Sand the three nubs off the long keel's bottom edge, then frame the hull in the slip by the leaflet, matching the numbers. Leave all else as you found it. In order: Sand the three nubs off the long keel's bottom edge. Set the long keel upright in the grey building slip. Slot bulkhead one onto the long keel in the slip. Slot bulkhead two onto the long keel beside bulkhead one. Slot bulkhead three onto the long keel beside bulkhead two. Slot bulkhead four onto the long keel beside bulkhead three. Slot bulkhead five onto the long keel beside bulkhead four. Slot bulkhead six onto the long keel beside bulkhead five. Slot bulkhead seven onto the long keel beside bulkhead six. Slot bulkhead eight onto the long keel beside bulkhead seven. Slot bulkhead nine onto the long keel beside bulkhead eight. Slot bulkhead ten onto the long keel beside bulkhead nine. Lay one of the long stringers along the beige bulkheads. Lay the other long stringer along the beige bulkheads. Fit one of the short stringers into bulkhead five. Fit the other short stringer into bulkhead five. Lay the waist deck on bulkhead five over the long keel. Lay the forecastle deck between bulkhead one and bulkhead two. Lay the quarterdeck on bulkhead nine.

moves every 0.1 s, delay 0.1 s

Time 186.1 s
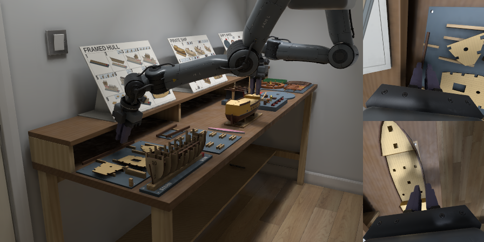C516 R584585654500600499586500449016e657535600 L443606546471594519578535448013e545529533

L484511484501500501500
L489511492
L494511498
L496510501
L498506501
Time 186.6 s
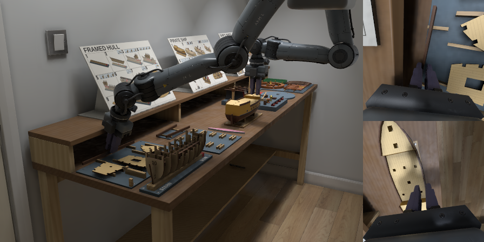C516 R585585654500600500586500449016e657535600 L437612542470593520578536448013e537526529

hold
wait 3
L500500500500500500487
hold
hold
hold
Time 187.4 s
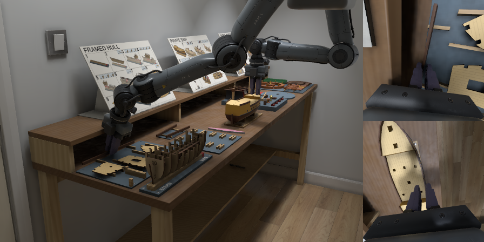C516 R585585654500600500586500449016e657535600 L437612542470593520578536448005e537526529

hold
hold
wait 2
L504492497
L509483494
L517479491499500498500
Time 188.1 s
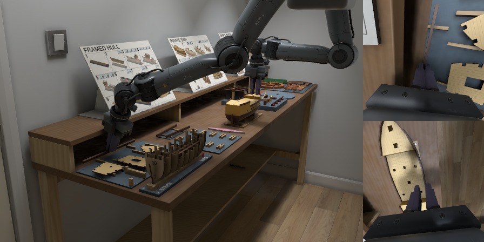C516 R585585654500600499586500449016e657535600 L440607540470593520578536448005e541528530

L524479487497499497500
L533480480496499496500
L542481476495499494500
L545480475495499493500
L545479475495499493500
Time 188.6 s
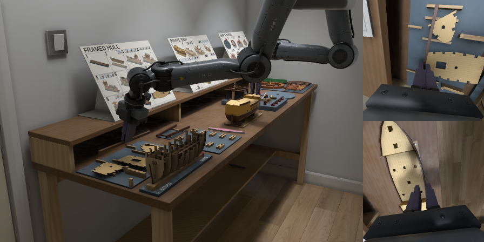C516 R585585654500600499586500449016e657535600 L458596530478597512581525447005e560535525

L545479474495499493500
L546480474495499493500
L546480475495498493500
L545481474495498494500
L544488474495499494500e530498469
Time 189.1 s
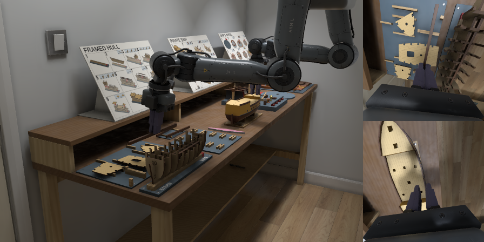C516 R585585654500600499586500449016e657535600 L483585516489599503585511448005e578539506

L540497477495499494500e527497477
L525510486497499496500e518498490
L509520495499500498500e508499503
L501515500
hold
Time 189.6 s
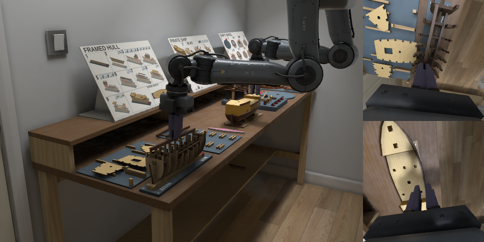C516 R585585654500600500586500449016e657535600 L495589510495600498586503448005e586538502

hold
hold
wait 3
L500503499
L500506498501500501500
L500506499
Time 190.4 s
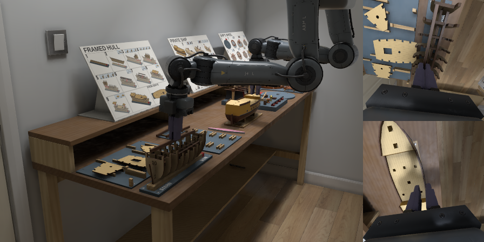C516 R585585654500600499586500449016e657535600 L494590509495600498585504448005e587538504

L500504501
L501502501
L501502502
L501502502501500500500
L500501501502500499500
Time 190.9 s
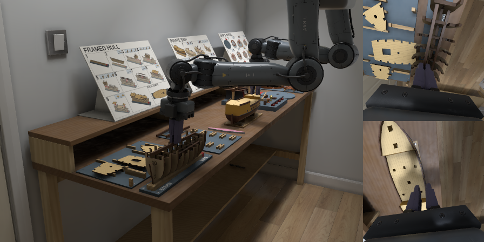C516 R585585654500600499586500449016e657535600 L495592510494600499586505448005e588538505

L500501500502500498500
L500502500502500498500
L500504500
L500506500
L500507499
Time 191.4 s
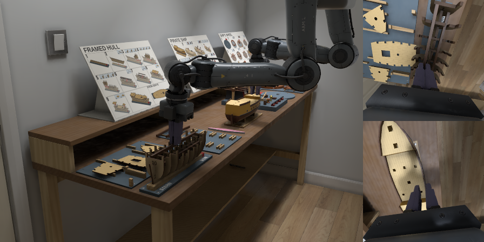C516 R585585654500600500586500449016e657535600 L495594510496600502586504448005e586538508

L500507499
L500506500
L500506500
L499504500
hold
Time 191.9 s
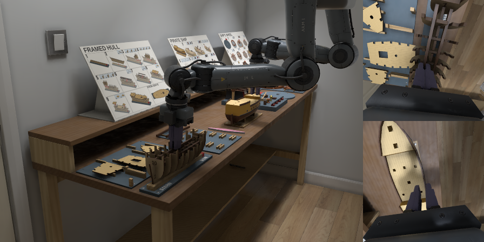C516 R585585654500600500586500449016e657535600 L495597510496600502586504448005e586538510

hold
L500500500500500499500
hold
hold
hold
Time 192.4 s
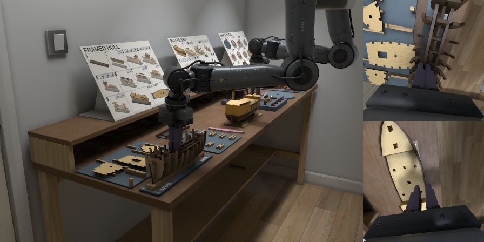C516 R585585654500600499586500449016e657535600 L495597510497600502586504448005e586538510

hold
hold
L500499501
hold
L500500500
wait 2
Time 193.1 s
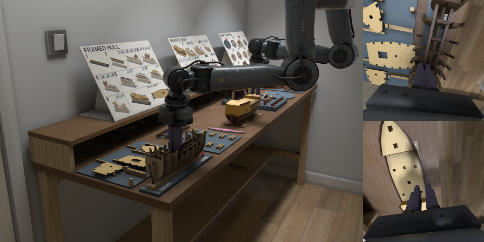C516 R585585654500600499586500449016e657535600 L495597510497600502586504448005e586538510

hold
L500500500500500500510
L500500500500500500508
hold
hold
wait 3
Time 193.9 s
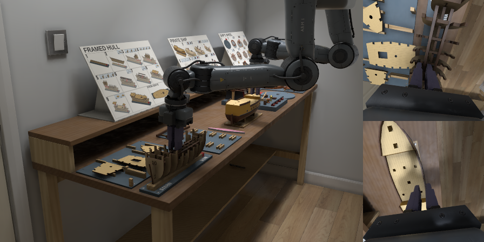C516 R585585654500600499586500449016e657535600 L495597510497600502586504448013e586538510

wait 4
Le504500502
L500499501
L501490504
L500480510
L501484526e500500494
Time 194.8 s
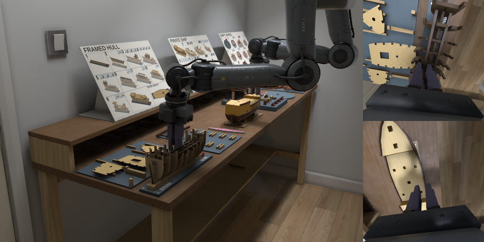C516 R585585654500600499586500449016e657535600 L495593512497600502586504448013e587538509

L502494543499501500500e497500493
L503500552e492501493
L503502552500501499500e488501496
L502505552
L502506552501501500500
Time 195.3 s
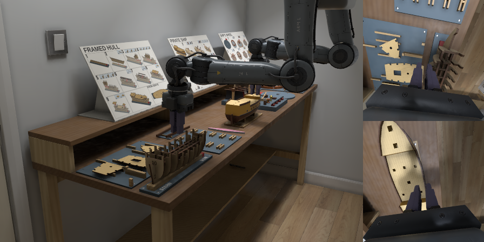C516 R584585654500600500586500449016e657535600 L496593542498600501585502447013e581538506

L503507552500502500500
L503508552
L502508551500501499500
L503508551
L503508552501501500500
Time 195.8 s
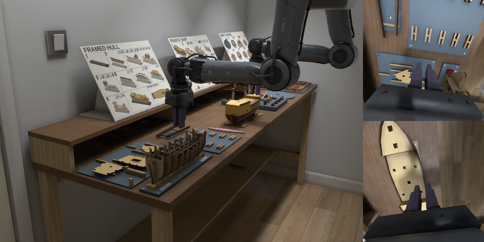C516 R585585654500600500586500449016e657535600 L498597568499600500584501445013e570538513

L502508551501502500500
L502508551
L503508552500501499500
L503508551500501499500
L502508549500501500500
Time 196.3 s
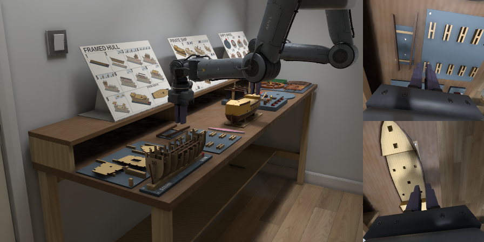C516 R585585654500600500586500449016e657535600 L499602596500600500582500443013e560534531

L502506539500501500500
L502504528
L501502514
hold
L500500500
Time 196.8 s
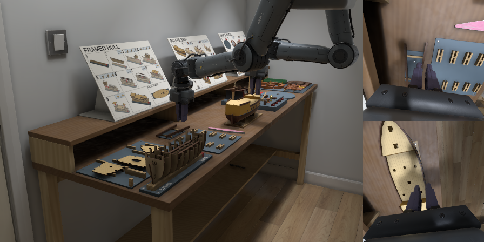C516 R585585654500600500586500449016e657535600 L500604609500600500582500443013e556529542

hold
hold
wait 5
L494508493500501500500
L489516487
L490517487
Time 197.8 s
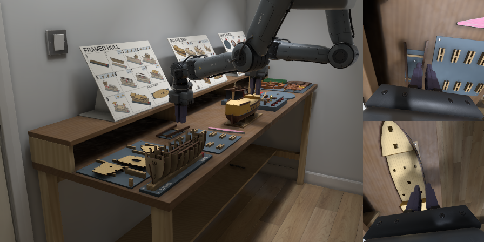C516 R585585654500600499586500449016e657535600 L497607606500600500581500442013e555529541

L495515493
L498513497
L499512499e496499499
L500507500
hold
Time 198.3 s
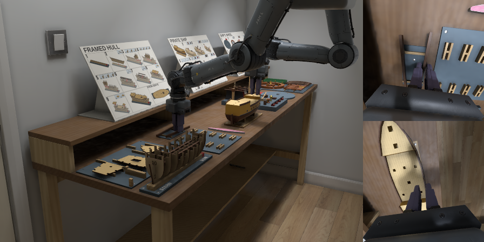C516 R585585654500600499586500449016e657535600 L496614604500600500581500442013e553529541

hold
L500500500
hold
hold
L500500500500500500487
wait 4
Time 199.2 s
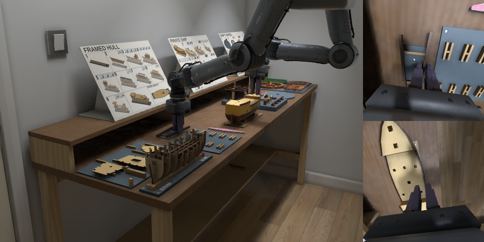C516 R585585654500600499586500449016e657535600 L496614604500600500581500442005e553529541

hold
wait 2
L500490499
L500481497
L501479488
L503480477
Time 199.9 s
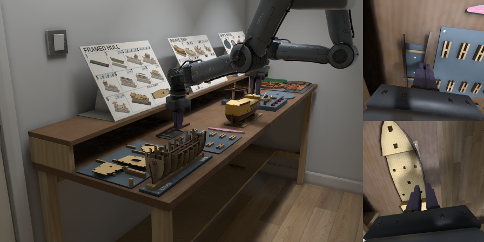C516 R585585654500600499586500449016e657535600 L496608603500600500581500442005e555531537

L504483463
L505485455500499500500
L505485451500498500500
L505485450
L504485450499499499500
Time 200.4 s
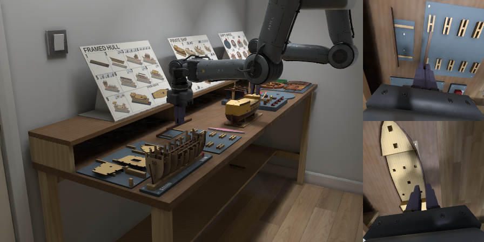C516 R585585654500600499586500449016e657535600 L498598578499600501582501443005e566538518

L504485450499499499500
L504485450499498500500
L505485450
L505486451
L505487451500499499500
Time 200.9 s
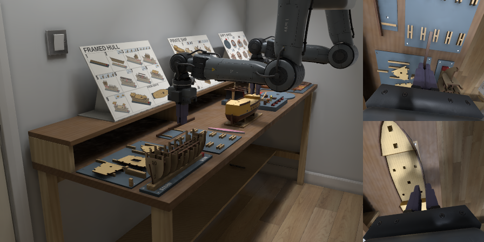C516 R585585654500600499586500449016e657535600 L501590554499600500583501445005e579539505

L505488450
L505490450499499500500
L504494450499498500500
L504496449e520497504
L505498449499499500500e518497508
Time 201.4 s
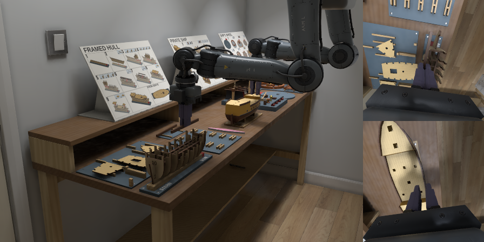C516 R585585654500600499586500449016e657535600 L503585526500600501585500447005e591537504

L505501453499499500500
L503508466
L501512481
L500509493
L500503498
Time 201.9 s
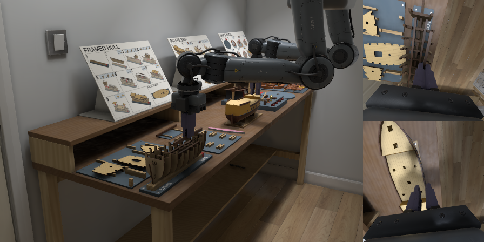C516 R585585654500600499586500449016e657535600 L505588507500600500585500448005e595536507

hold
hold
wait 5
L500503500500499500500
L500505500
L501506500
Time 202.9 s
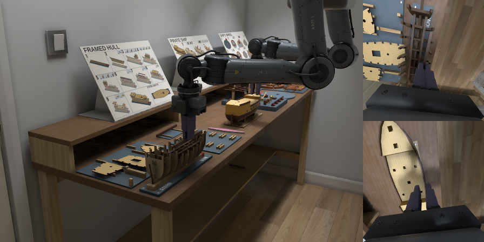C516 R585585654500600500586500449016e657535600 L505589507500600500586500449005e595536507

L501505501
L501504501
L501503502
L501504502
L500504501
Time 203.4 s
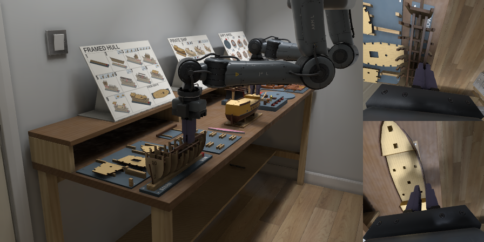C516 R585585654500600500586500449016e657535600 L506591508500600500586500449005e596536507

L500504500
L500505500
L500506500
L500506500
L500506500
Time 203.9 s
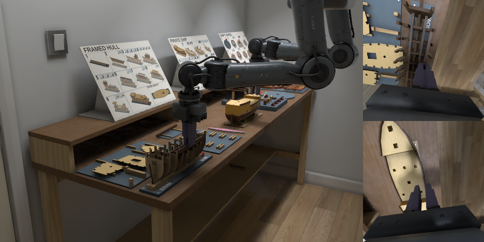C516 R585585654500600500586500449016e657535600 L506594508500600500586500448005e596536508

L500506500
L500506500
L499505500
L498503500
L498501501
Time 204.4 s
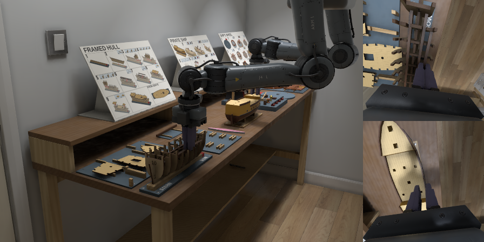C516 R585585654500600500586500449016e657535600 L505597508500600500586500448005e595537508

hold
hold
hold
L499500500500499500510
L499500500500499500508
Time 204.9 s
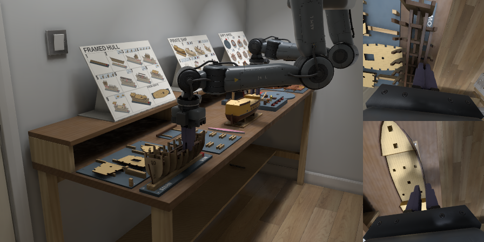C516 R585585654500600499586500449016e657535600 L505597508500600500586499449005e595537508

hold
hold
hold
hold
hold
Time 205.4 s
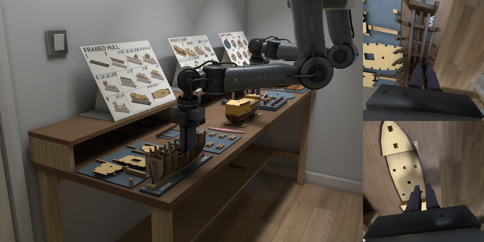C516 R585585654500600499586500449016e657535600 L505597508500600500586500449013e595537508

hold
hold
hold
hold
L500487500
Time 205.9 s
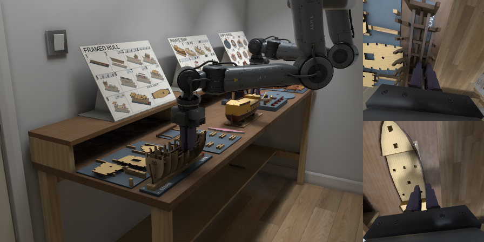C516 R585585654500600499586500449016e657535600 L505597508500600500586500449013e595537508

L500474503
L497472517501500501500
L495476534501500502500
L493486545501500502500
L492497549502499503500
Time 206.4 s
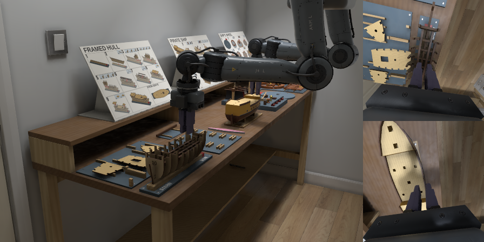C516 R585585654500600499586500449016e657535600 L503585521498600501586502449013e593537504

L492504552502499503500
L493507552502499503500
L492508551502499503500
L492509551503499503500
L492511551503499503500
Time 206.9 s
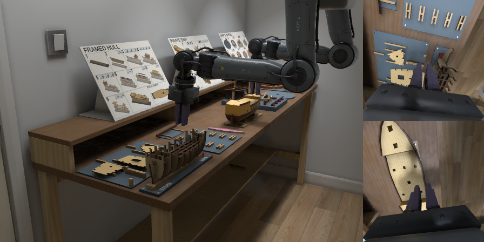C516 R584585654500600500586500449016e657535600 L499589549492600504587509451013e582538504

L492512551502500503500
L492512551502500503500
L492511551502499503500
L493511551502499503500
L492512551502499503500
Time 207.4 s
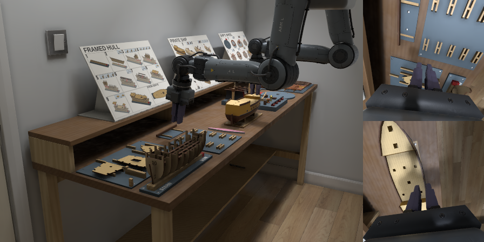C516 R585585654500600500586500449016e657535600 L494595578486599506587515453013e569538514

L492512551502499503500
L492511551502500503500
L493511549502500503500
L493511547502499502500
L495509538502499502500
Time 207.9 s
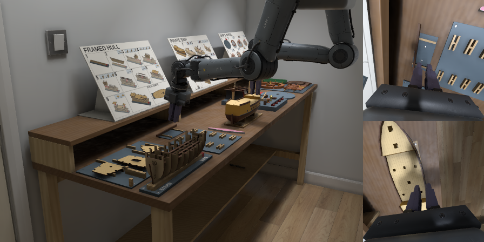C516 R585585654500600500586500449016e657535600 L490602605482598509587520455013e558533534

L496505527502500502500e490491518
L499503513
hold
hold
hold
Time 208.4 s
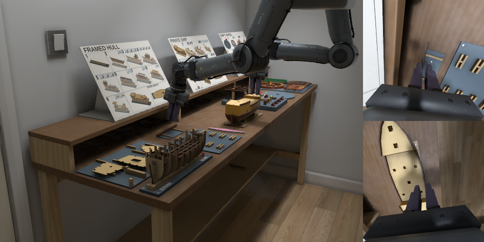C516 R585585654500600500586500449016e657535600 L489604612480597511586523455013e556530539

hold
hold
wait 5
L494508493
L488516487500501500500
L488516488
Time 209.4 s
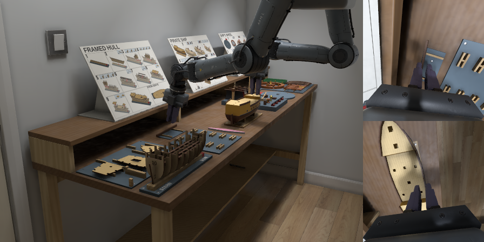C516 R585585654500600499586500449016e657535600 L486607610480597511586523454013e555530538

L493514494
L496513499
L496511500
L498506501
hold
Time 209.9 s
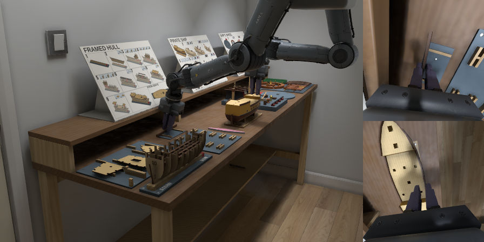C516 R585585654500600500586500449016e657535600 L484614608480597511586523454013e552529540

hold
hold
L500500500500500500487
hold
hold
hold
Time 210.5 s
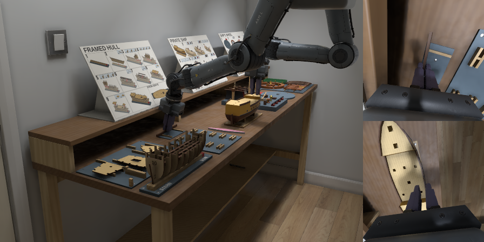C516 R585585654500600500586500449016e657535600 L484614608480597511586523454005e553529540

hold
hold
L502490498
L504480494
L505478484499500499500
L504480472
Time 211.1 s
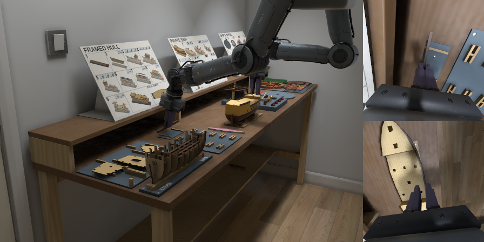C516 R585585654500600499586500449016e657535600 L485605603481598510586522454005e556532535

L504482460498501498500
L504483451498501497500
L504483448498501496500
L504483447498501496500
L503483447498501497500
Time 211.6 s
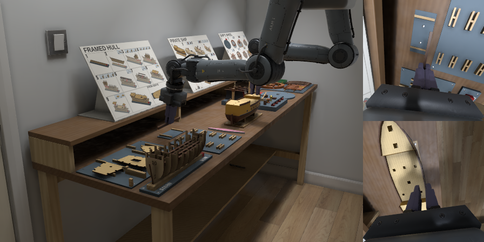C516 R585585654500600499586500449016e657535600 L488595576486599508586516452005e566537518

L503483447498501497500
L504483447498500497500
L504484448498501497500
L504486447497501497500
L504488446497501496500
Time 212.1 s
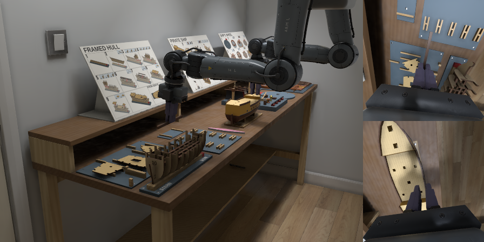C516 R585585654500600499586500449016e657535600 L490587547491600505586510450005e576539509

L504491445498501496500
L504494445498500497500
L504497446498500497500e512500502
L503500449498501497500
L503507462
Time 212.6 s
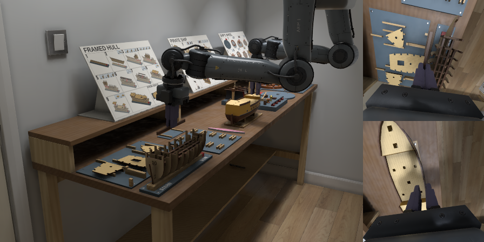C516 R585585654500600499586500449016e657535600 L492584521497600503586504449005e583538509

L502512478499500499500
L501510491499500499500
hold
hold
L500500500
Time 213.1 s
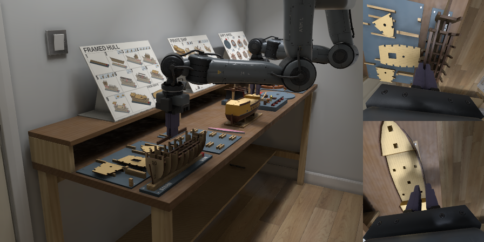C516 R585585654500600500586500449016e657535600 L493588515498600501586502449005e584538509

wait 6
L501503499
L502505499500500501500
L501505500
L500505500
L500504501
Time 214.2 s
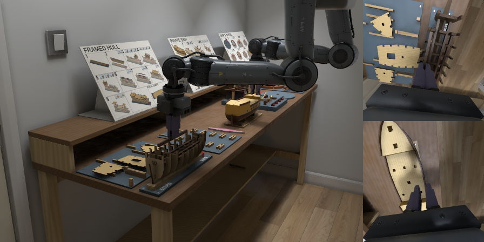C516 R585585654500600500586500449016e657535600 L493590514497600501586503449005e585538509

L502503502
L502504502
L501505501
L500505501
L500504500
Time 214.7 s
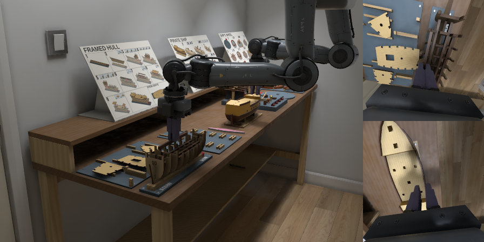C516 R585585654500600500586500449016e657535600 L494592515498600501586503449005e585538509

L499505500
L499506500
L500506500
L500506499
L500506499
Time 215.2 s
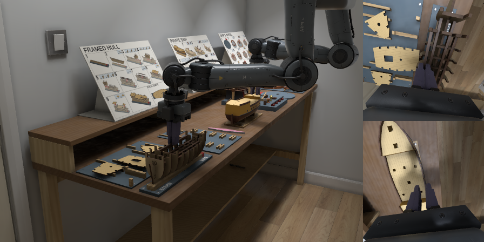C516 R585585654500600500586500449016e657535600 L493596515498600501586503449005e585538509

L500505500
L501504500
L502502499
L502500499500500499500
hold
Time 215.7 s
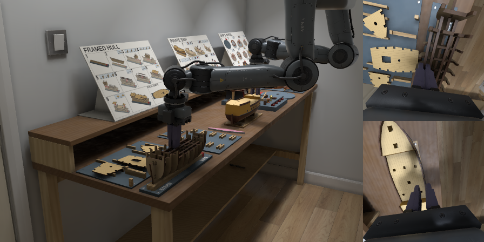C516 R585585654500600499586500449016e657535600 L494597515498600501586503449005e585538509

hold
hold
L500500500500500500510
L500500500500500500508
hold
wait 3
